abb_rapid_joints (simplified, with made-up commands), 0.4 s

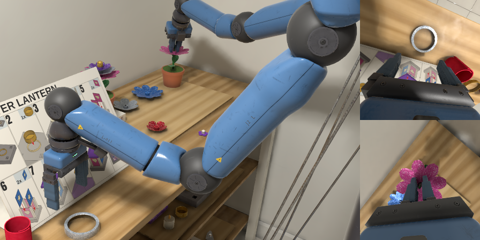R joints 27 57 41 -9 -75 -160, 716 -578 167, 29 -31 -91, -73 -68 0, 16. L joints 13 24 92 0 -115 -13, 551 323 89, 0 0 -100, 0 100 0, 94. Torso joints 664. Base. Camera -2 991 720, 35 -82 -45, -90 -42 7
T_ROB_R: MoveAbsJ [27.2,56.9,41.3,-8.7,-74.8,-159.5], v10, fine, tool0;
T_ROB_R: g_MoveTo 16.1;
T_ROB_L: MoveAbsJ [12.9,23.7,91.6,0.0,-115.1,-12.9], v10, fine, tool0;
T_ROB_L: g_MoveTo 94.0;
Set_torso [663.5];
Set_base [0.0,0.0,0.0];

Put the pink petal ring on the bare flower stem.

T_ROB_R: MoveAbsJ [27.2,57.2,40.8,-8.5,-74.7,-159.5], v10, fine, tool0;
T_ROB_R: g_MoveTo 31.1;
Set_base [0.0,0.1,0.0];
